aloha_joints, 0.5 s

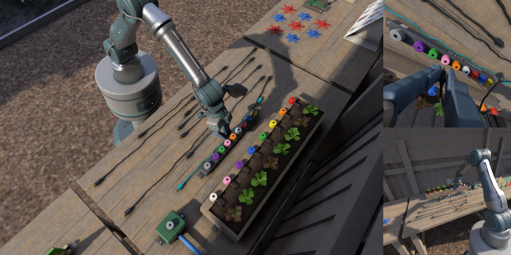R joints -1 30 93 16 40 -30, 678 61 117, 29 19 -94, -37 93 7, 14. Torso joints 66. Base. Camera 944 -373 987, -38 34 -86, 68 73 -1
[-0.026, 0.524, 1.624, 0.282, 0.704, -0.531, 0.16, 0.066, 0.000, 0.000, 0.000]

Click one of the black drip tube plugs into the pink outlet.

[-0.057, 0.513, 1.763, 0.314, 0.433, -0.430, 0.10, 0.066, 0.000, 0.000, 0.000]
